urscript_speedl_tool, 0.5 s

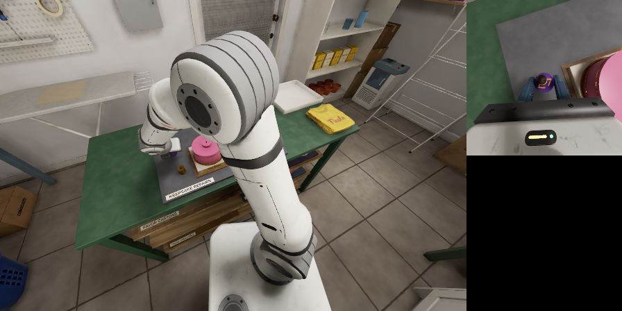R -268 524 448, -11 84 53, 98 0 21, 38. Camera 603, 0 78 62, 100 0 0

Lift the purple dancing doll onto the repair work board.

speedl(in_tool([-0.040, -0.010, 0.061, 0.00, 0.00, 0.00]), a=5)
rq_move(255)
